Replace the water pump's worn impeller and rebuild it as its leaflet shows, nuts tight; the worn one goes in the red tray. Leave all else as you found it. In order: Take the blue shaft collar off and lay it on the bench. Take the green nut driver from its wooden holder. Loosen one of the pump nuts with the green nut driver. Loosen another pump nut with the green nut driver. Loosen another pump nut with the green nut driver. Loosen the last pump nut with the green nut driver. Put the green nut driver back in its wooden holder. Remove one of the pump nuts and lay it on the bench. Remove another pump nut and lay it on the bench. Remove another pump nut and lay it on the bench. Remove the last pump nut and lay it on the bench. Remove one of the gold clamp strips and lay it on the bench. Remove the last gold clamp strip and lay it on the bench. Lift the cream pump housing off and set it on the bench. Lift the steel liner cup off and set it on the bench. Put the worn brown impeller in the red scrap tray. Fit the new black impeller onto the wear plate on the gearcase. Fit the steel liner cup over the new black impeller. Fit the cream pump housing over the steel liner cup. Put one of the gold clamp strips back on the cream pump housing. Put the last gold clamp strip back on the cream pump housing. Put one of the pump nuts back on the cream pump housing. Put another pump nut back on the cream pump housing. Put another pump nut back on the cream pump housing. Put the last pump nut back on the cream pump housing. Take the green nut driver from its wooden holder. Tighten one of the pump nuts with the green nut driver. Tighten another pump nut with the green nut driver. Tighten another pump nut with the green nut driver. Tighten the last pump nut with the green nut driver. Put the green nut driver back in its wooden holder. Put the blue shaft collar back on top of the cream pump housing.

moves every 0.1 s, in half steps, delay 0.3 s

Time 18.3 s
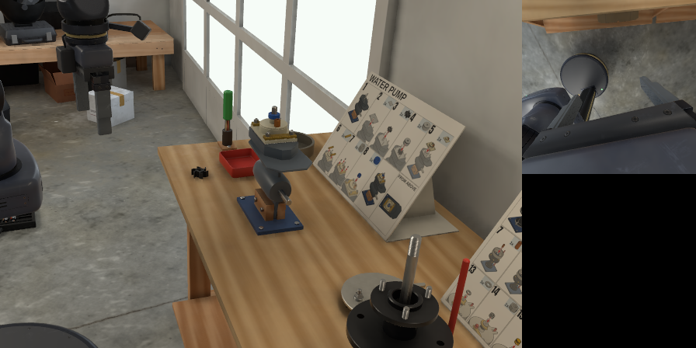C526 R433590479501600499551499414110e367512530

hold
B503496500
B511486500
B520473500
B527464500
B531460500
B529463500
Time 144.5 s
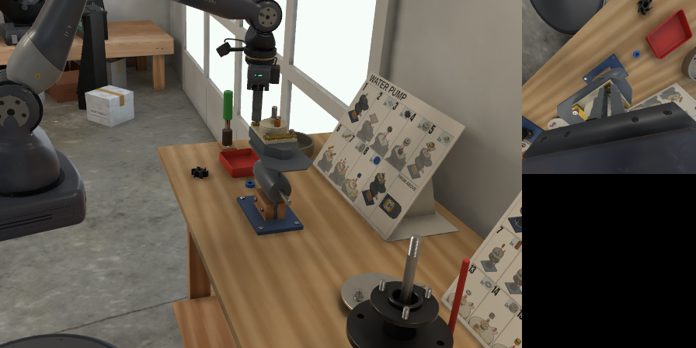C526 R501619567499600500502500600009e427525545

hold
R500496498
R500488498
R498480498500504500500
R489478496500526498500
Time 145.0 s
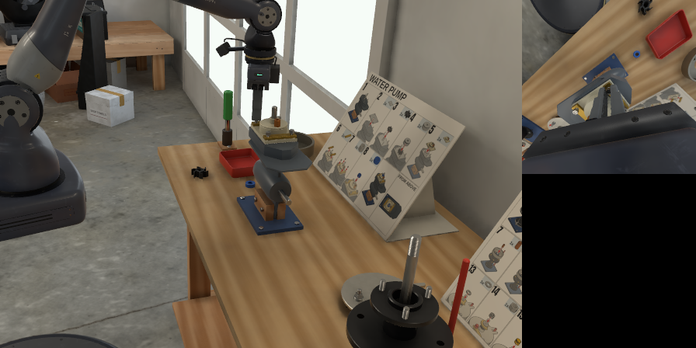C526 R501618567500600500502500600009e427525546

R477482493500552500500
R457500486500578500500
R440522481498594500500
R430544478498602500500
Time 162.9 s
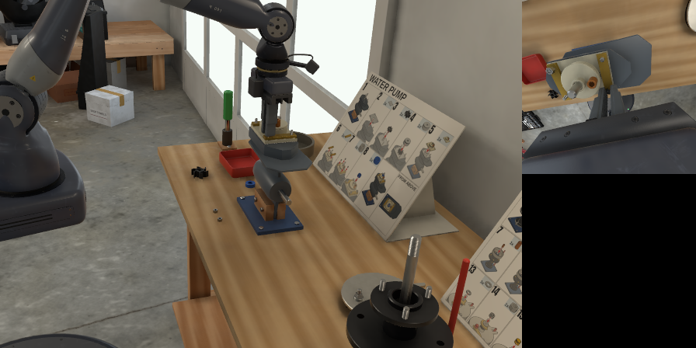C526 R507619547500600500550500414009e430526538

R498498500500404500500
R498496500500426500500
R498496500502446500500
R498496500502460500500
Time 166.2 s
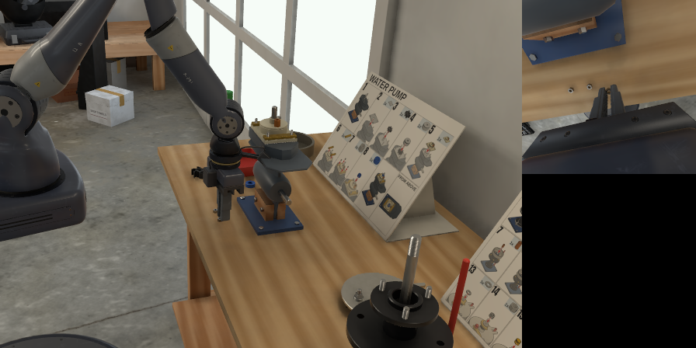C526 R485670539500600500535500406009e443537536

hold
hold
R500500498500500500510
hold
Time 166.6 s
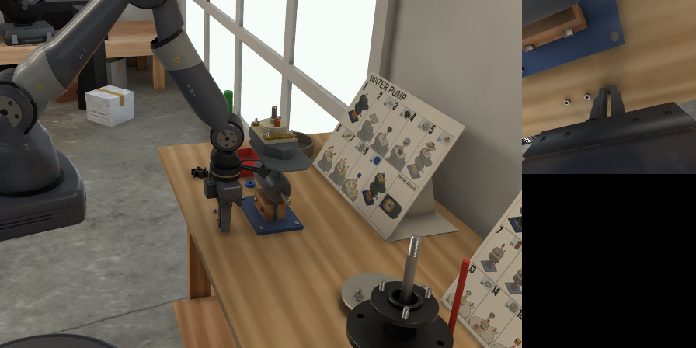C526 R485675540500600500531500405009e447541537

hold
R498498500
hold
hold
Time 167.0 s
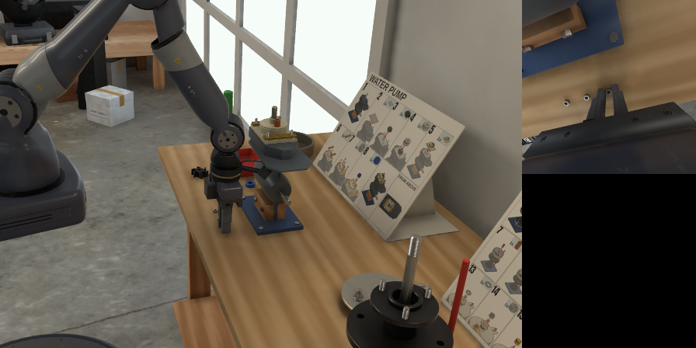C526 R485675539500600500530500405019e447541536

hold
R500490500
R498478500500504500500
R494458499500524500500
R488436500500550500500
R470410503498576500500
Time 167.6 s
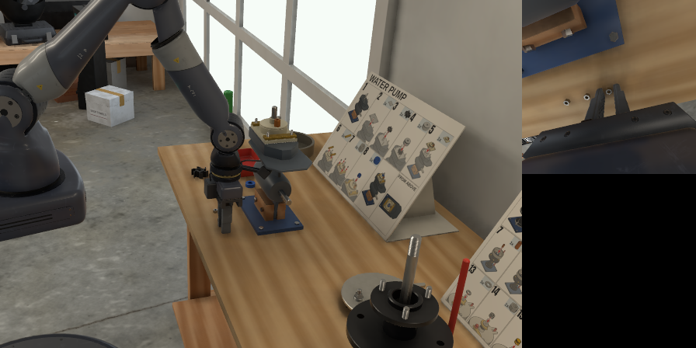C526 R485675540500600500530500405019e447541536

R455392509498592500497
R448382518498598500500
R452382530500600500500
R478386544500600500500
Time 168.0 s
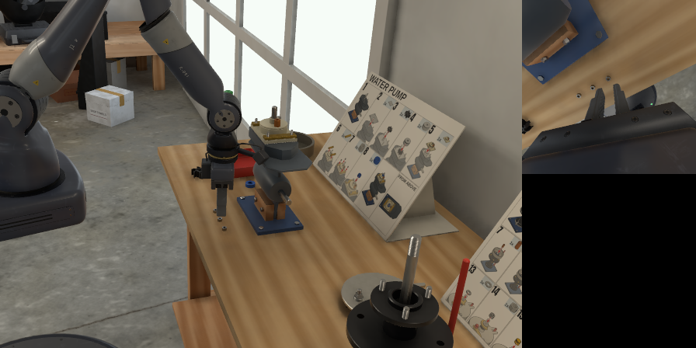C526 R482661540500600500497500400019e437531536

R509390555500600500500
R546404562500600502500
R575420565500600502500
R599436566500600500500
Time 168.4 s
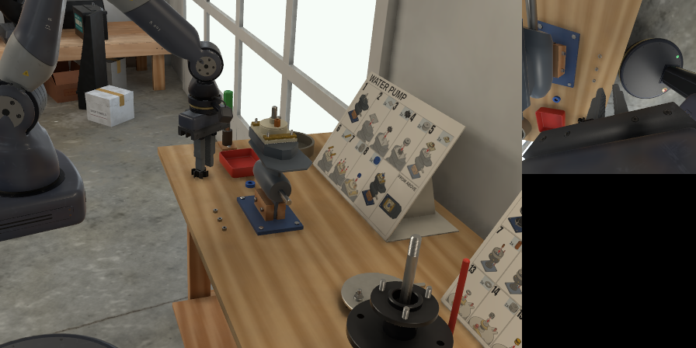C526 R474636546501600500430501429016e414518537

R608452560498598500500
R616466555500600500500
R613482549500600500500
R588504535500586498500
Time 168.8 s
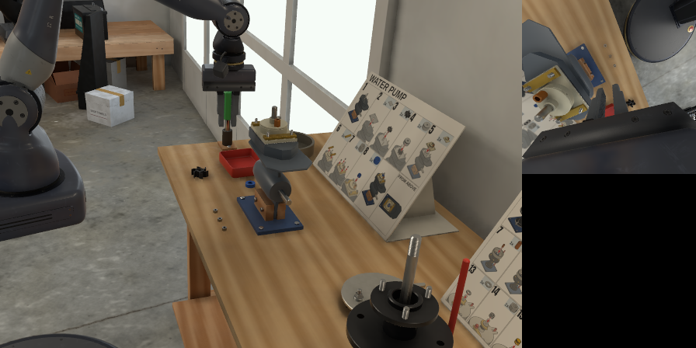C526 R488618560500600500400500495016e416519541

R556520522500564498500
R528516510500536498500
R509506503
hold
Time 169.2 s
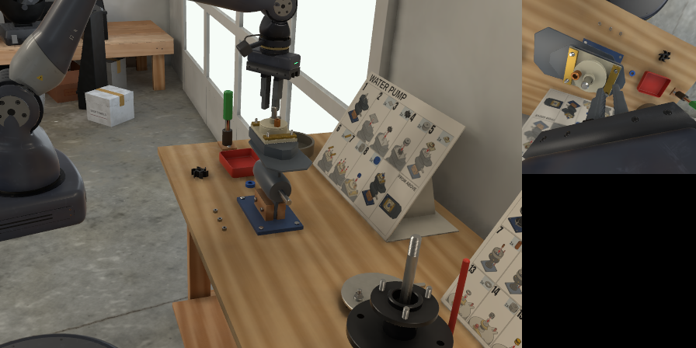C526 R510614570499600500421500561016e432529547

hold
hold
R498506500
R498512500
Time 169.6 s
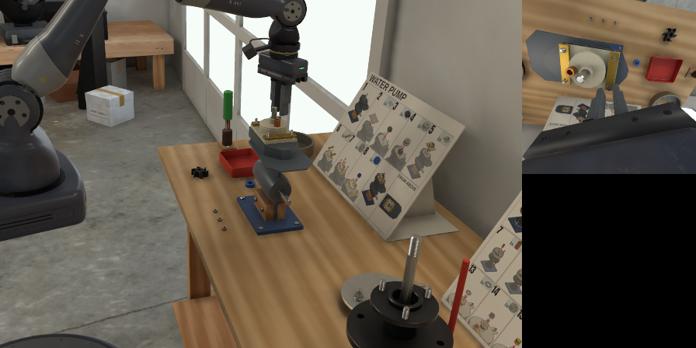C526 R514616571500600500431500573016e436532548

R498512500
R498508498
R498506498
R498504498500500500484
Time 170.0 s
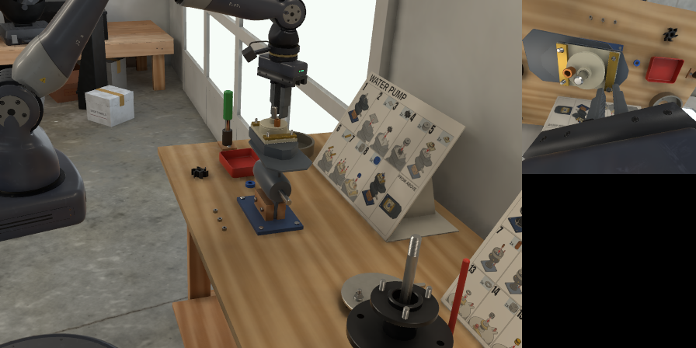C526 R514618572500600500431500572016e436533549

R498502498
hold
hold
hold
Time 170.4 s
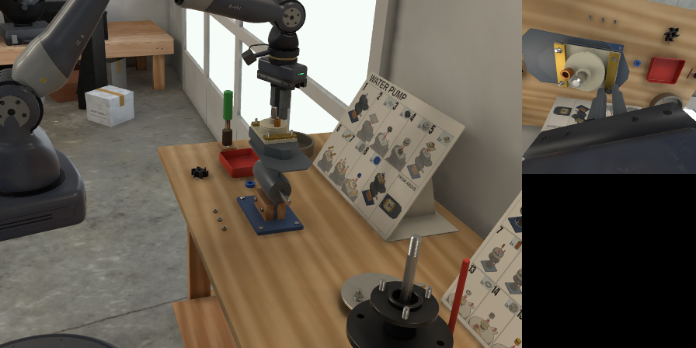C526 R514619572500600500431500572010e437533549

hold
R498500500502456500500
R498500500502410502500
R498500500502394502500
R498500500502390500500
R498498500502390500500
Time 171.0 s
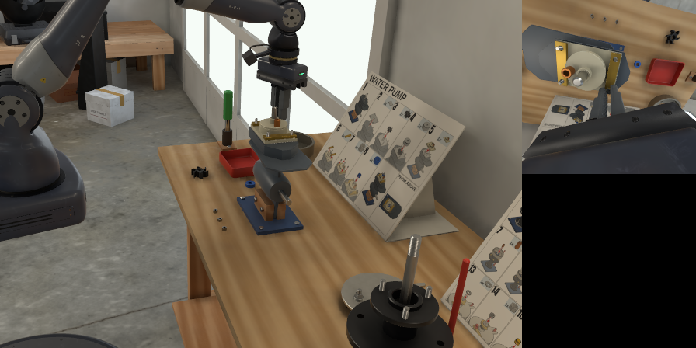C526 R514619572500600500422500563009e436533549

R498498500500390502500
R498500500500392502500
R498500500502390500500
R498500500502390500500
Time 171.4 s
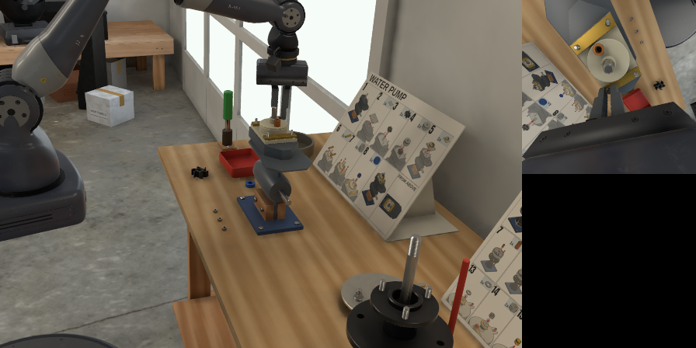C526 R514619572500600500401500487009e436533549

R498498500502390502500
R498498498502390502500
R498498498502390502500
R498498500500392500500
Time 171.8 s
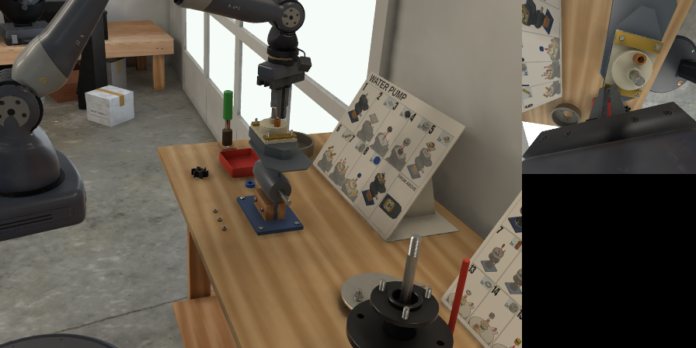C526 R513619572500600500441500419009e436533549

R498500500500392500500
R498500500502390502500
R498498500502390502500
R498500500502390500500
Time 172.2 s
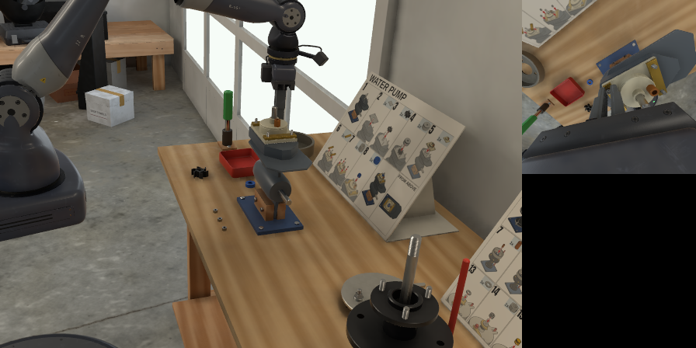C526 R513619571500600500518500402009e436533549

R498500500502392500500
R498500500500392500500
R498500500500390500500
R498498500502392502500
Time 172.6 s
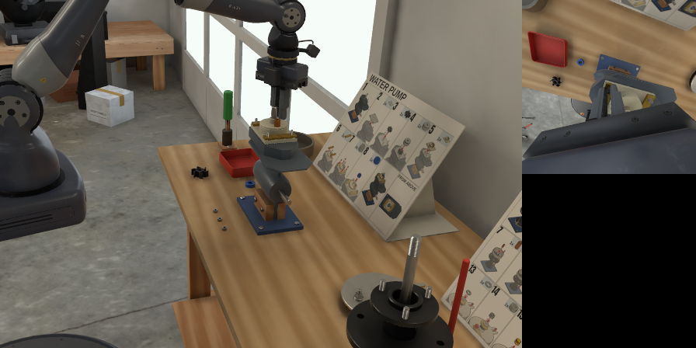C526 R514619571500600500584500446009e436533549

R498498500502390502500
R498498500502392502500
R498498500502394500500
R498498500502408500500
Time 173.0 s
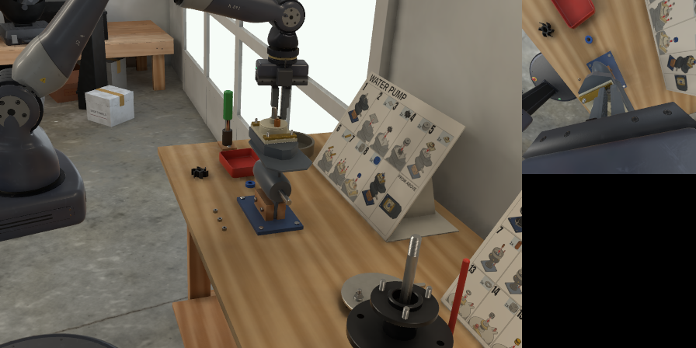C526 R514619571500600500597500525009e436533549

R498496500500428500500
R498496500500446500500
R498496500500460500500
R498496500502470500500
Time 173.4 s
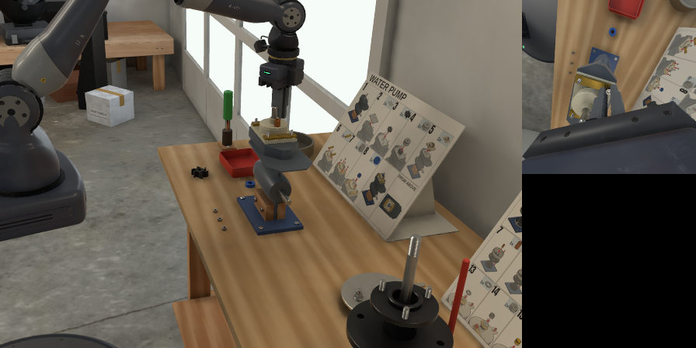C526 R514619571500600500554500584009e436533549

R498496500502476500500
R498496500500478500500
R498496500500478500500
R498496500502478500500
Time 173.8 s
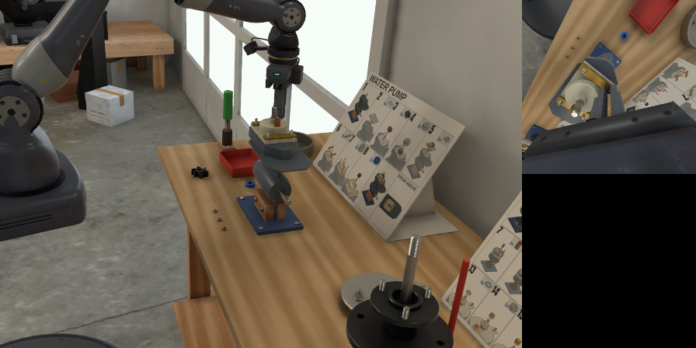C526 R514619571500600500523500597009e436533549

R498496500502482500500
R498498498500490500500
hold
R498498500
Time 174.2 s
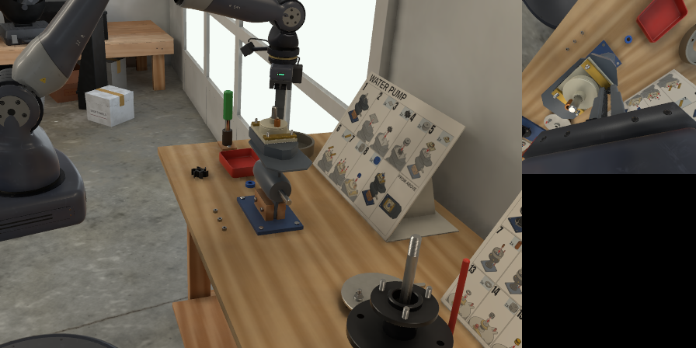C526 R514619572500600500506500600009e436533549

hold
hold
R498492498
R498484498
R500484498
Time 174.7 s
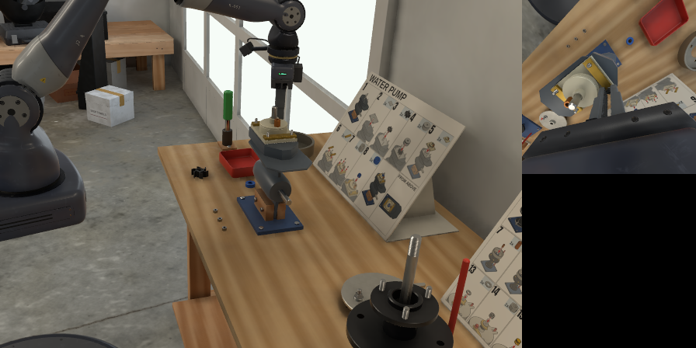C526 R514619572500600500502500600009e436533549

R498486498500504500500
R484478490500526500500
R467472481500552500500
R440484465500578500500
